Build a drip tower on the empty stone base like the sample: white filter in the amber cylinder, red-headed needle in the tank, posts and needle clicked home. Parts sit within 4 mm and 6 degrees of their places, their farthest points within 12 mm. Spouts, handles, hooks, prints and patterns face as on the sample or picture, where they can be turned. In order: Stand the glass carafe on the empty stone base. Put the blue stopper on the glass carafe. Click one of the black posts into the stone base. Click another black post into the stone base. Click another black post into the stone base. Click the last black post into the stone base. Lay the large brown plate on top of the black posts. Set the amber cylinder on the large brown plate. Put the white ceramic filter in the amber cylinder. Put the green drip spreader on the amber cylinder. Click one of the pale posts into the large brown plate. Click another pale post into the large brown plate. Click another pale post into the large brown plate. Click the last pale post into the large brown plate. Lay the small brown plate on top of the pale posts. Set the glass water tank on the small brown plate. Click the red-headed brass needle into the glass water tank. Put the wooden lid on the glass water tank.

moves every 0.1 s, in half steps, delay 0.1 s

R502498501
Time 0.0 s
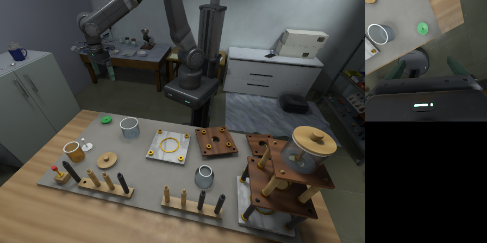C542 R405605438500600500418500557110e478494461

B504497500
B512489500
B520481500
B521479500
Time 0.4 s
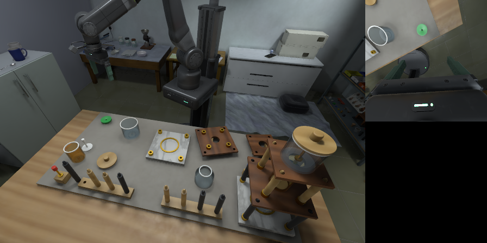C542 R400605437500600500418500557110e472494460

R498502499 B514486500
hold
hold
hold
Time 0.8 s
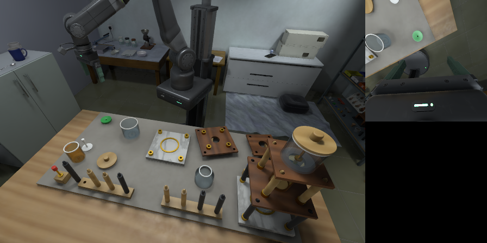C542 R394605435500600500418500557110e467494459

hold
hold
hold
hold
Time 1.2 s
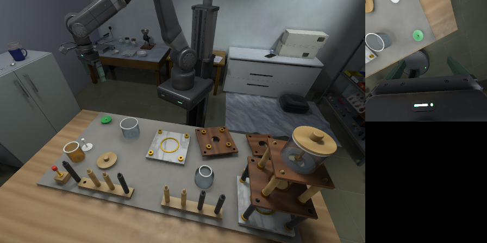C542 R394605435500600500418500557110e467494459

R511500493500500500484
R522504483
R540510470500498500500
R555512458500496500500
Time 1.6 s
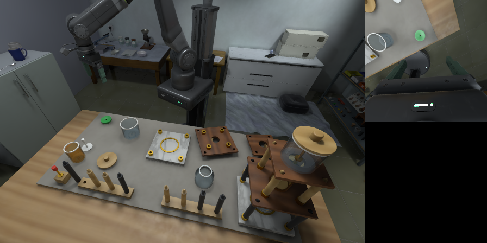C542 R399606432501600500417500556094e469493458

R570516445500494500500
R581520438500494500500
R586520435498494501500
R585520433498494501500
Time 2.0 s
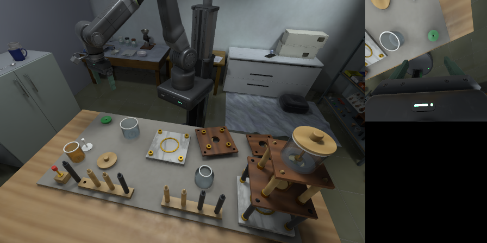C542 R415610419500600500415500553094e476492454

R585520433500494500500
R585522433500492500500
R584522435499492498500
R584522435499492498500
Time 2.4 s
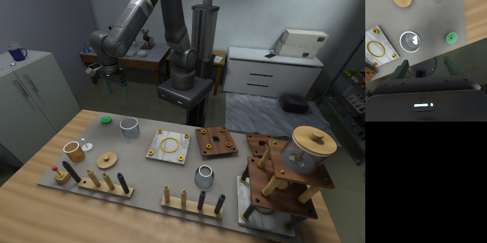C542 R433615405500600501412499548094e482492449

R583522433498492499500
R585520433498492501500
R584520435500492500500
R583522433499492498500
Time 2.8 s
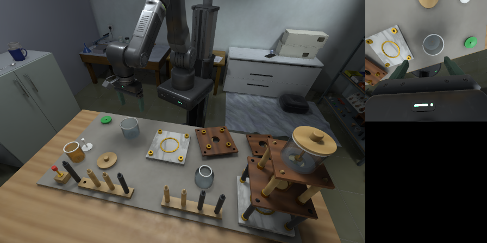C542 R451620390499600501410499543094e488494441

R583522433498492499500
R583522433498492499500
R583520433499492498500
R583520433500490500500
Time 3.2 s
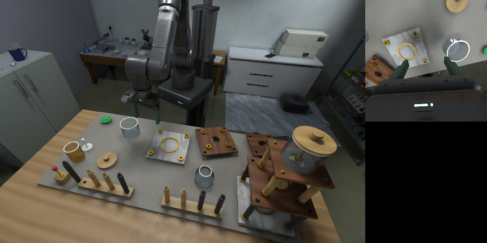C542 R469625376500600501407500537094e495497431

R583520433498490501500
R582522436498492499500
R582522436499492498500
R582520436499492498500
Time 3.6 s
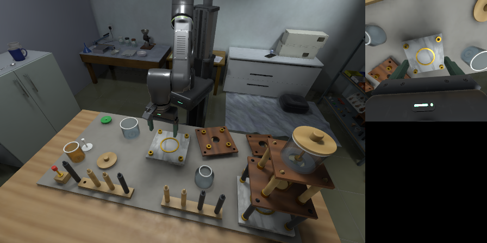C542 R486630361500600501405499531094e503503421

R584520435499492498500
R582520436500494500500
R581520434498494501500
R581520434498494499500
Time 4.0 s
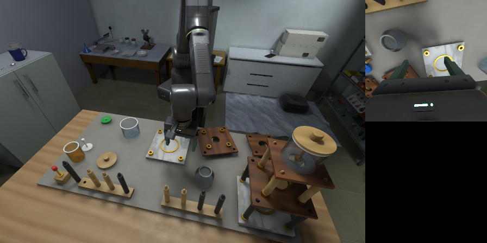C542 R505634347499600501404499526094e512510412

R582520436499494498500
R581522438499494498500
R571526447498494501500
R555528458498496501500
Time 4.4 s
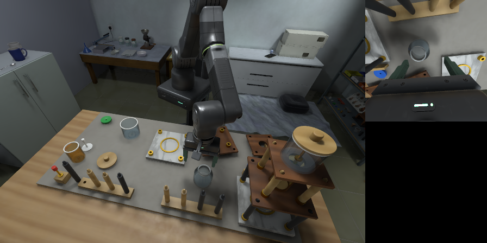C542 R520639335500600501403500522094e519517405

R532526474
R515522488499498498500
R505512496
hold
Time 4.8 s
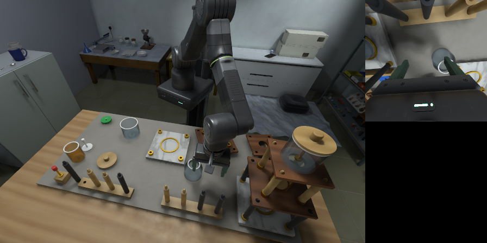C542 R526645329500600501402500521094e524525399

hold
R499498504
R497498505
R492496508
R483492515
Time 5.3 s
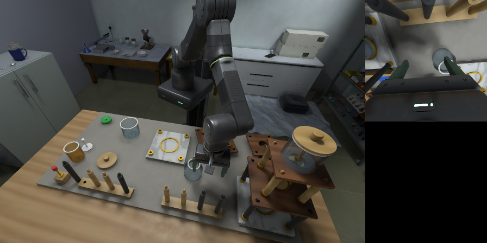C542 R526645330500600500402500520094e524524399

R468488526
R455486533
R452488536
R458496534
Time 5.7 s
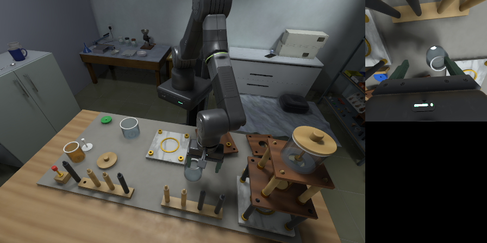C542 R519643335500600500402500520094e519520402

R469506523
R483512513
R493510506
hold
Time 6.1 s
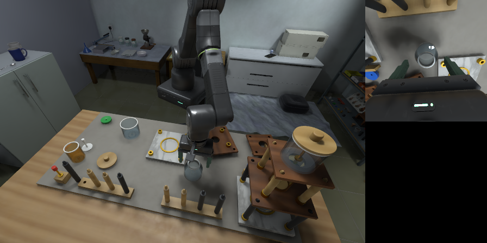C542 R513644339500600500402500520094e517519403

hold
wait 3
R499496504
hold
hold
